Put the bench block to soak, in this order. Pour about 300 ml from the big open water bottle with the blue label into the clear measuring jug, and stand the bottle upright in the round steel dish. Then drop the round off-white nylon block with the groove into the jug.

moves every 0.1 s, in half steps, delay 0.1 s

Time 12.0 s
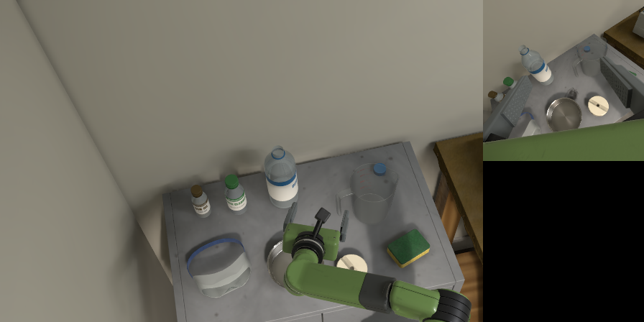C556 R504819422521549585597501475104

hold
R496506510498496500500
R493516526492488500500
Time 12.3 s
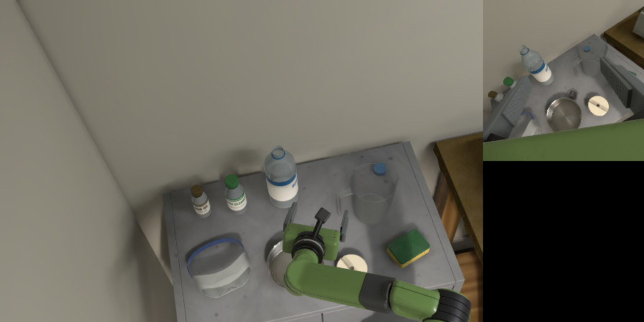C556 R504820423520549585597501476104

R487530542486480500500
R479542552484474502500
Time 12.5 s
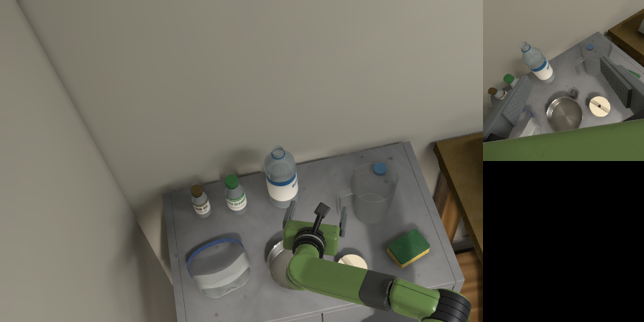C556 R503822426516553584598500481104

R475552557482468502500
R473560557482464504500
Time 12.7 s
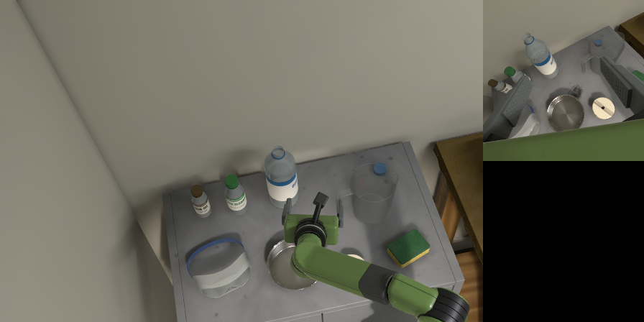C556 R500827432507558581600500491104

R471562559484464504500
R473566559486464504500
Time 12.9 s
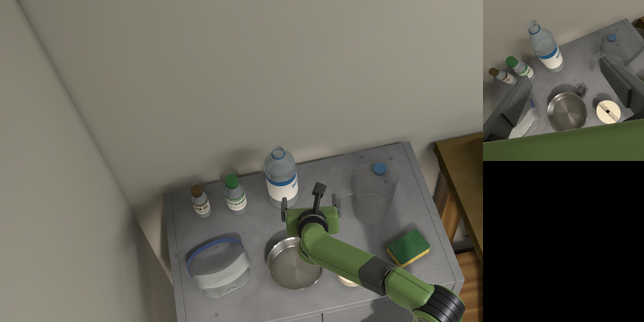C556 R497833438496563577600501504104

R477570561492464506500
R481570560496464508500
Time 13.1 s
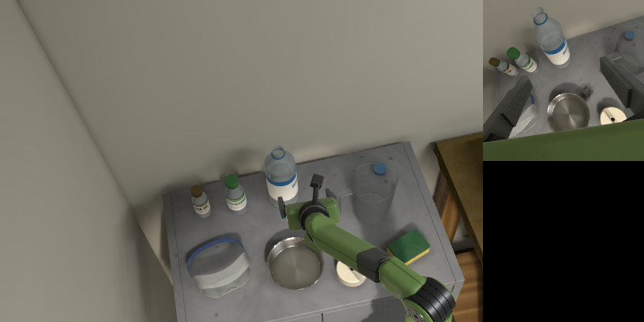C556 R495840444485567573599503517104

R487562552500470506500
R491540538504480504500
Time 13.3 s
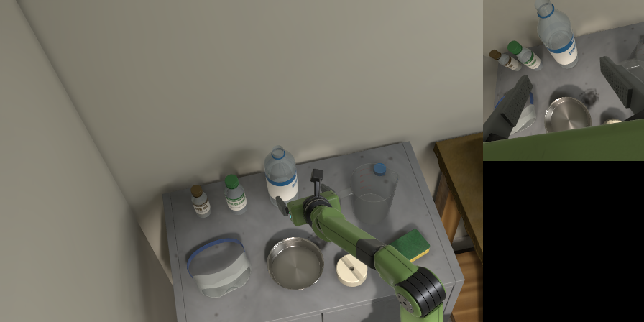C556 R493848451474567570595506529104

R493528526504488504500
R495524524504490504500
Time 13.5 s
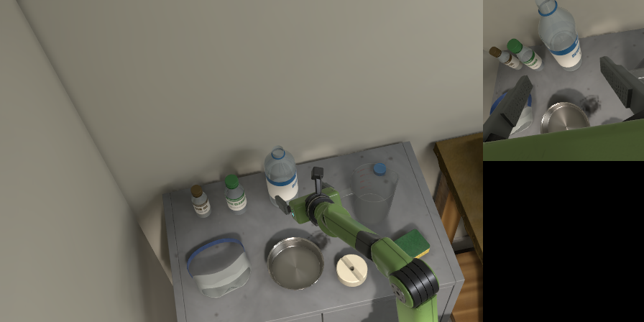C556 R492851454469565569593507535104

R492524520504488504500
R490526522506488504500
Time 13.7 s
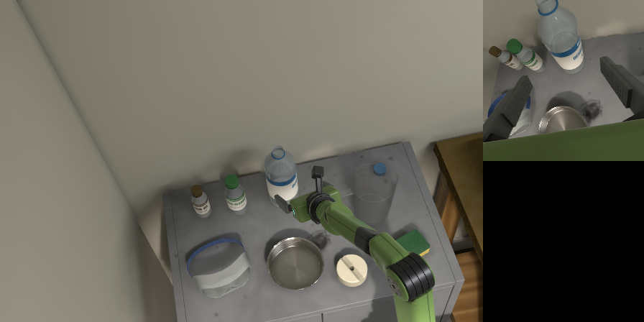C556 R491854457465564569592508539104

R491532530510490506500
R491536536514490506500
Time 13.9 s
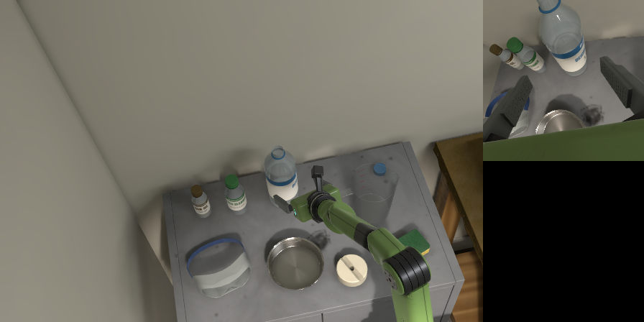C556 R490857459461562568590509543104

R493544540518490506500
R491554542522490506500
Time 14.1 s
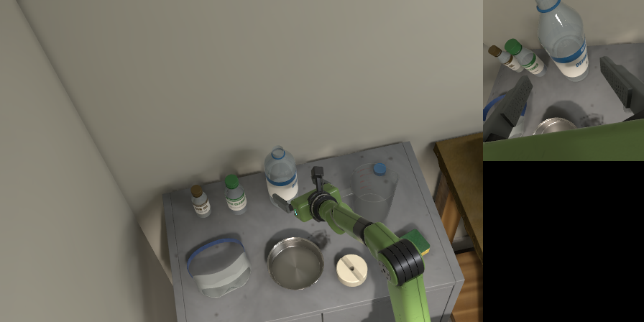C556 R489861463457557570588508547104

R491558540526492503500
R495554532524494499500
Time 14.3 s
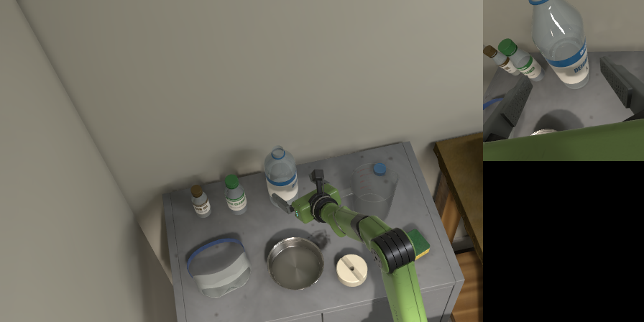C556 R488867468454550573586506551104

R496540520518496498500
R498520510
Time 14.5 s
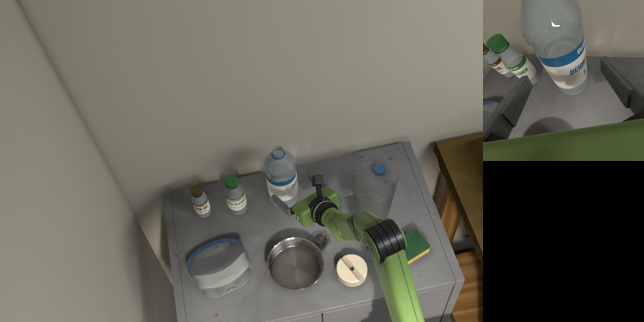C556 R487873471452544576585501553104

hold
hold
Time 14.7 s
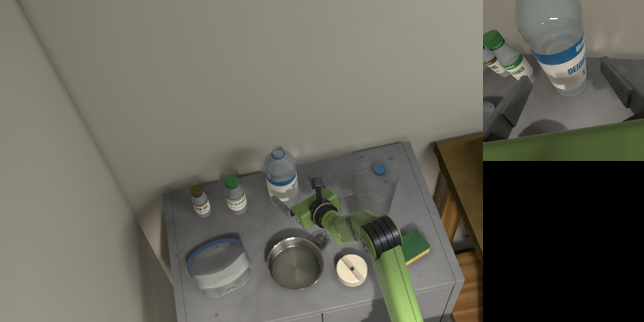C556 R487875471452543577585500553104

R486506518
R475514541
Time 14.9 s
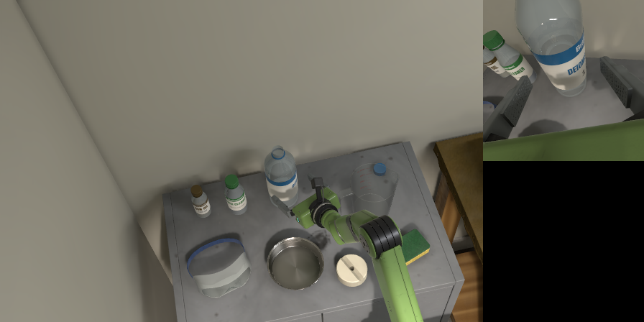C556 R487875472452543577585500553104

R467520555
R465520557
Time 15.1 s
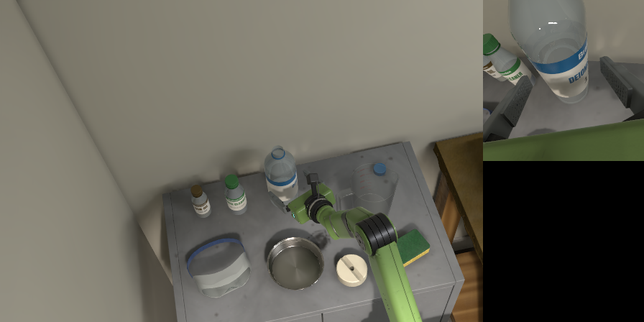C556 R484876477452543577585500553104

R469518549
R479514534
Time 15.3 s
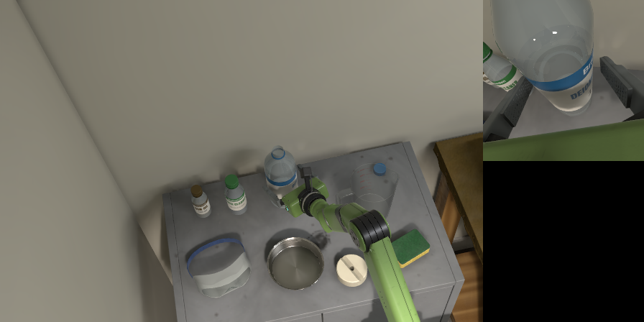C556 R480879483452543577585500553104

R490506518
hold
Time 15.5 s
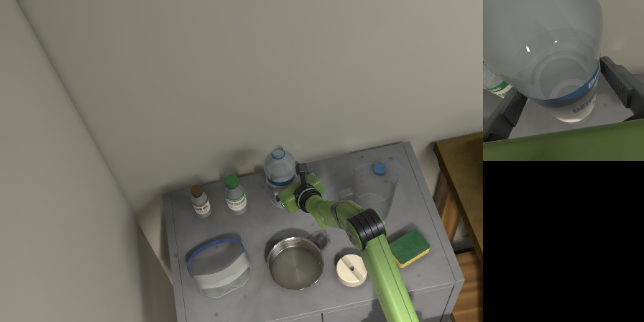C556 R478880486452543577585500553104

hold
R500500500
R500500500500500500470
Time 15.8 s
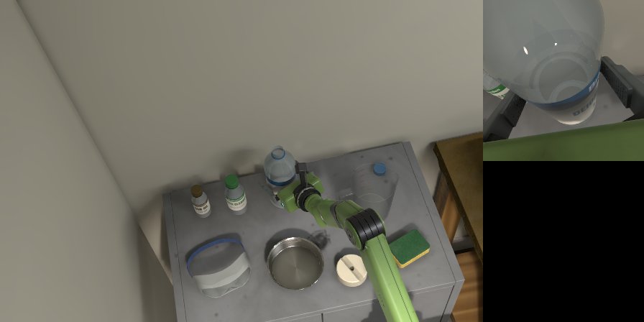C556 R478880486452543577585500553104

hold
hold
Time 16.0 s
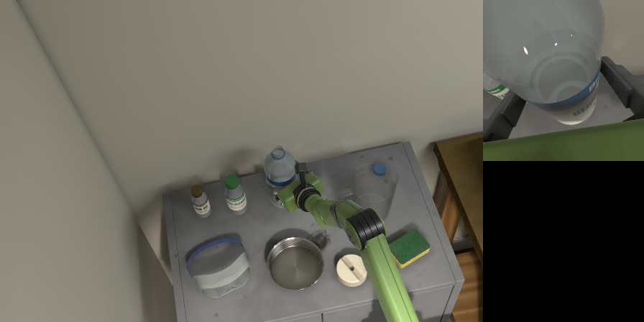C556 R478880486452543577585500553101

hold
hold
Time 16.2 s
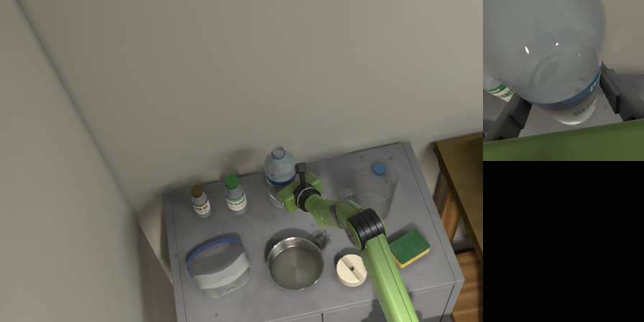C556 R478880486452543577585500553082

hold
hold
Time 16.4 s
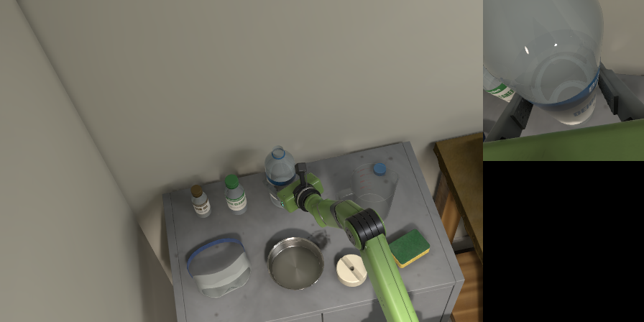C556 R478880486452543577585500553080

hold
R504480494500500502492
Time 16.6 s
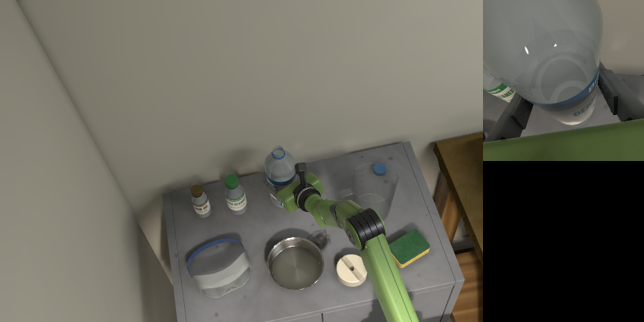C556 R478880486452543577585500553079

R510458486498500504500
R517434470492496510500
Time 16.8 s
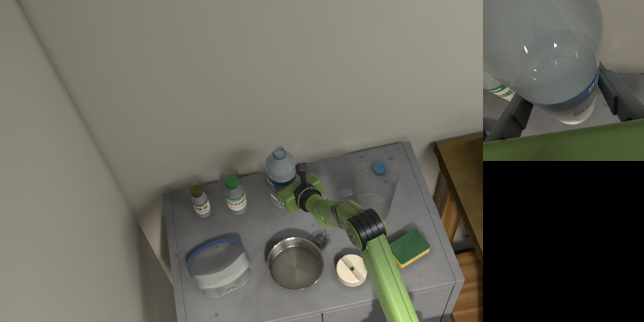C556 R478878485452543576585501553079

R527432453484494516500
R533442447480494520504
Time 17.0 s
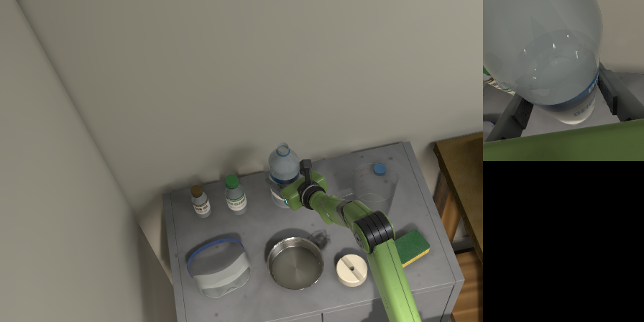C556 R481871482449544573584507554078

R533458449477492525500
R531474453477492527500
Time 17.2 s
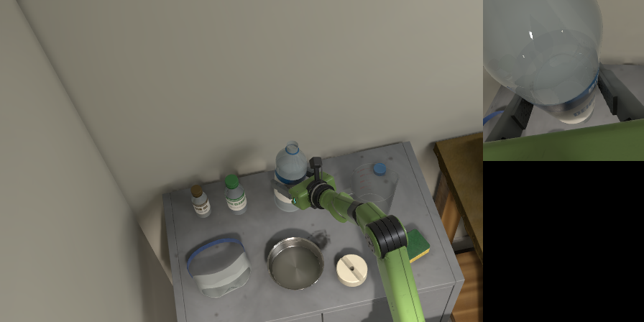C556 R484866476444546569582518555078

R531482453475492527500
R531486453475492529500
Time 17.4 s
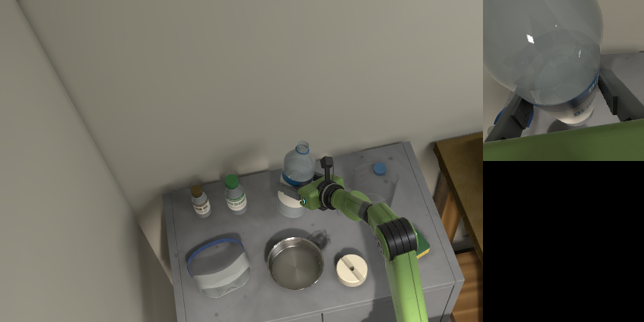C556 R488864471437547562578530555079

R531488455475492529500
R529488457475492529500
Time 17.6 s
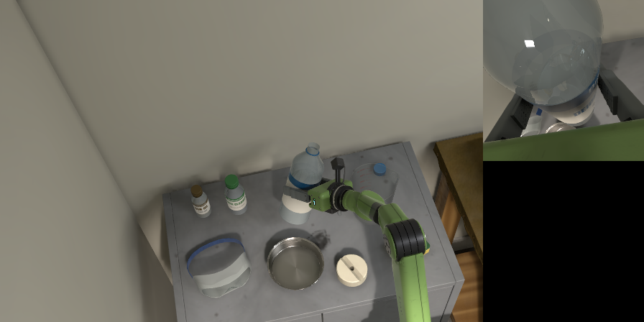C556 R491863466431546556572543554079

R529488457475492529500
R529488459477494531500
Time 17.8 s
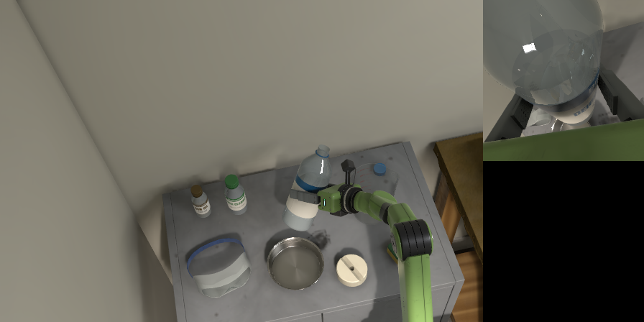C556 R494862461425544549566555551079

R529490459477494531500
R529490461477494533500
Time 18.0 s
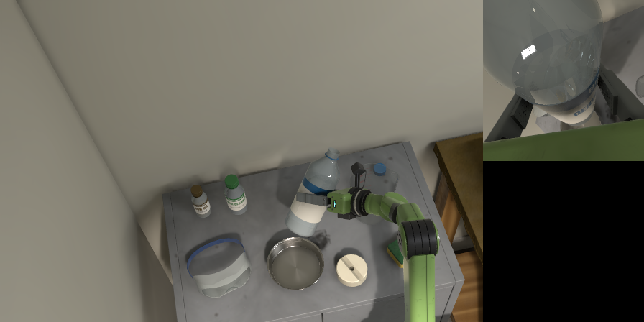C556 R497861457420540544559566547079

R529490461477494533500
R529492461477496533500
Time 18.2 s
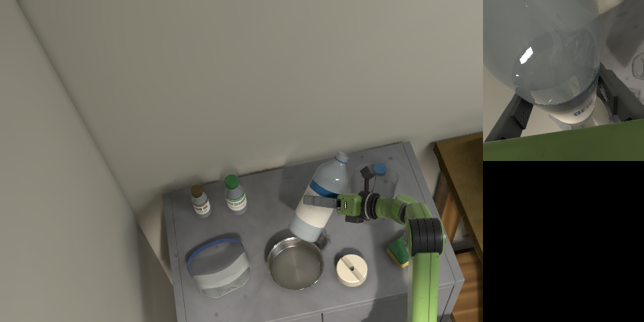C556 R501861453414534539550576542079

R531490461477496533500
R531490461477496533500
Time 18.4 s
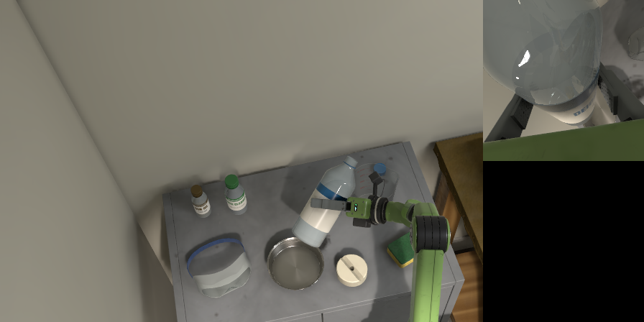C556 R504860449410528535540584536079

R529490465477496531500
R525492469481496526500
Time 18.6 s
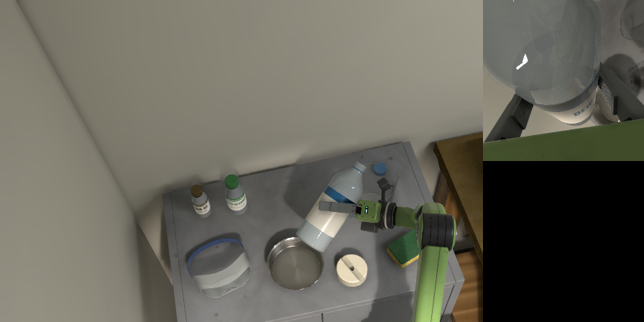C556 R507859445407520531530591529079

R522494478484498520500
R512496486490498512500
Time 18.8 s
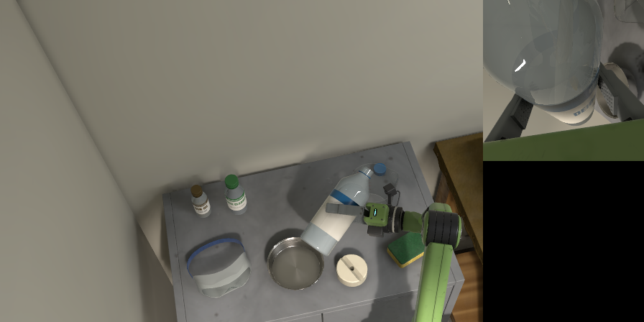C556 R510858442405514529521595523079

hold
R500498500500500502500
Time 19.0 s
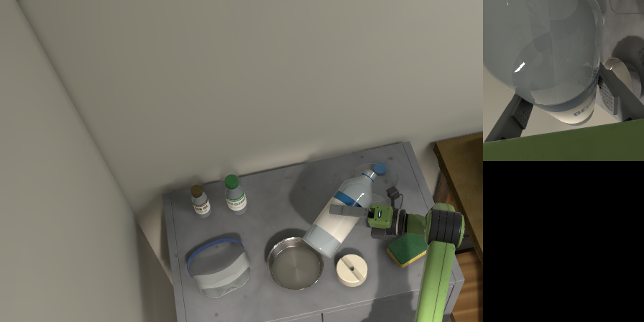C556 R511858441405512528518596520079

hold
hold
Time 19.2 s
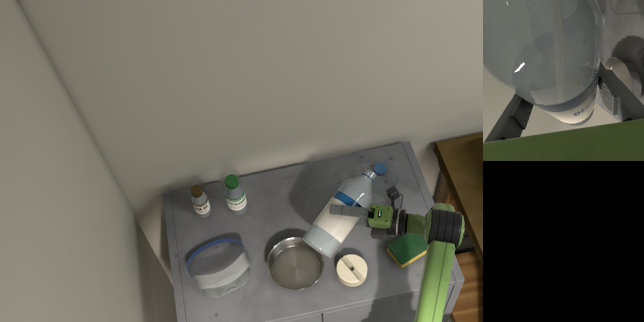C556 R511858441405512528518596520079

hold
hold
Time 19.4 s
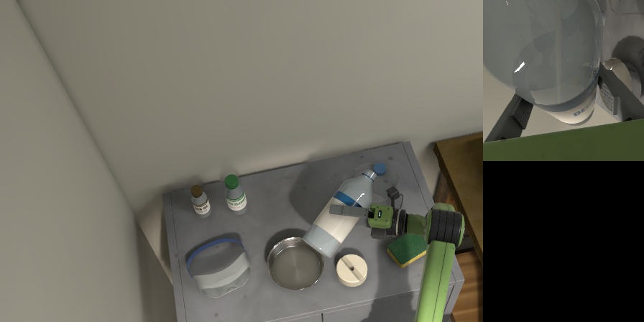C556 R511858441405512528518596520079

hold
hold
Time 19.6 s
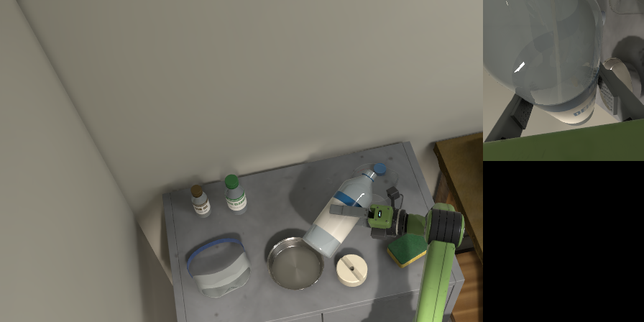C556 R511858441405512528518596520079

hold
hold
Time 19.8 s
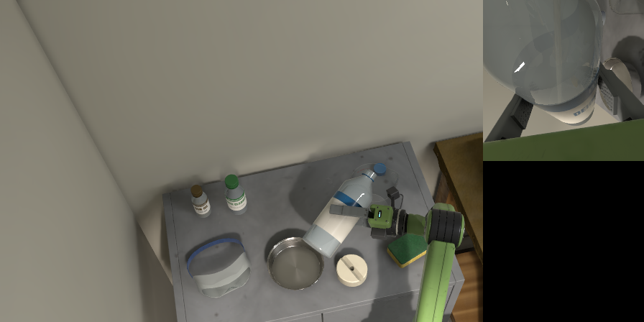C556 R511858441405512528518596520079

hold
hold
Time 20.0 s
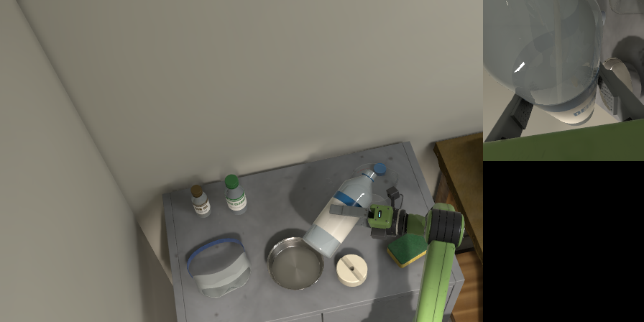C556 R511858441405512528518596520079

hold
hold
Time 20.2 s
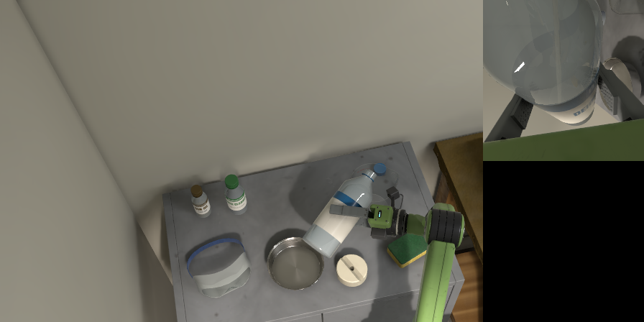C556 R511858441405512528518596520079

hold
R500494500496500506500
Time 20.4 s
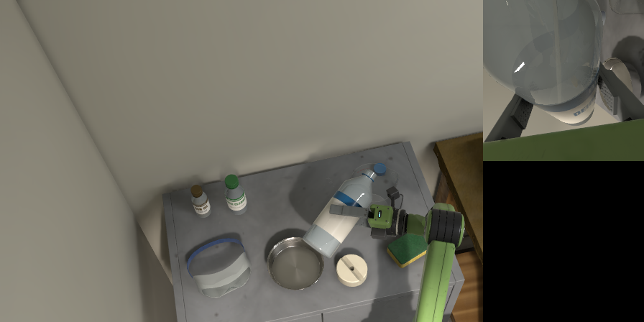C556 R511858441405512528518596520079

R500490498490500510500
R500486498486500512500
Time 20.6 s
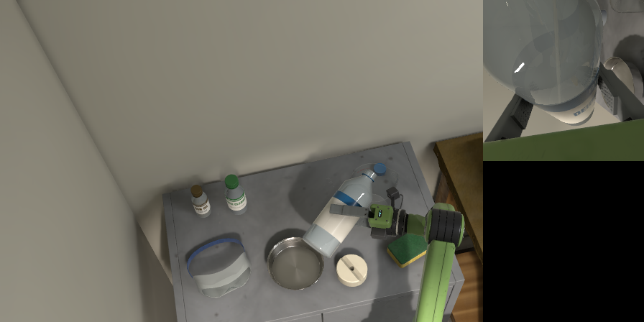C556 R511858441404510528516597519079

R498484500482500516500
R498484500482500518500
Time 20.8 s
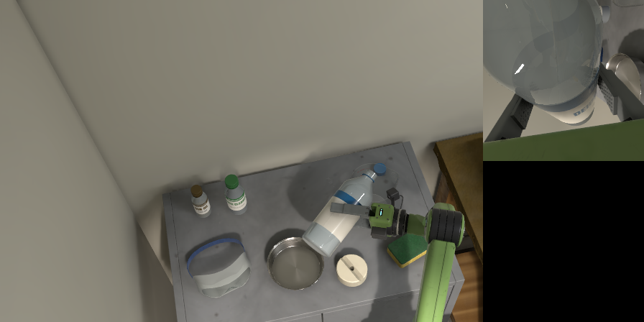C556 R511856441404508527512598513079

R500484500484500516500
R502488500488500512500
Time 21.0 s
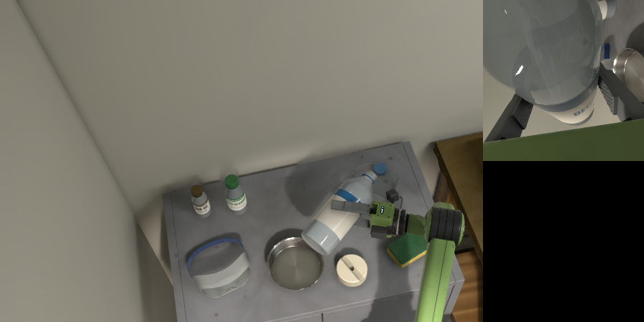C556 R511855441404503527505600506079

R502492500492500508500
R500494500496500504500
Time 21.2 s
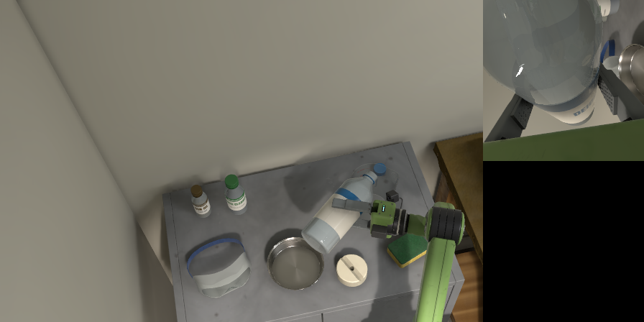C556 R511854441404501527501600502079

R500496500498500502500
R500496500498500502500
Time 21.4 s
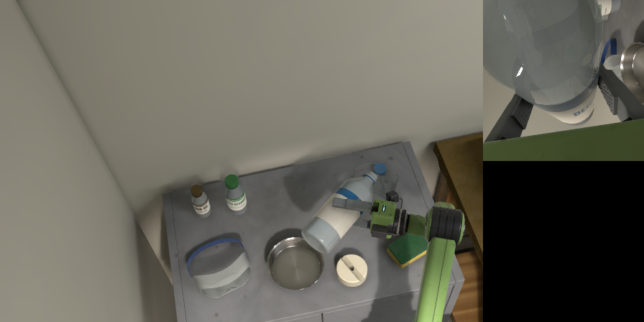C556 R511854441404500527501600501079

hold
R500496500
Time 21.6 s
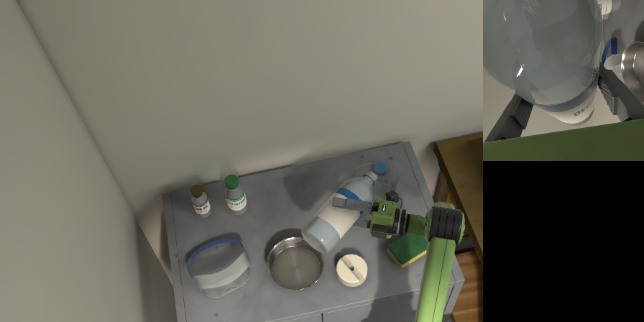C556 R511854441404500527500600500079

R500496500498500502500
R500496500
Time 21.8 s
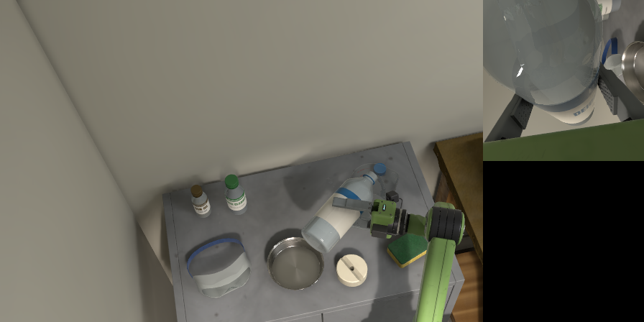C556 R511853441404500527500600500079

R500496500
R500496502500500502500
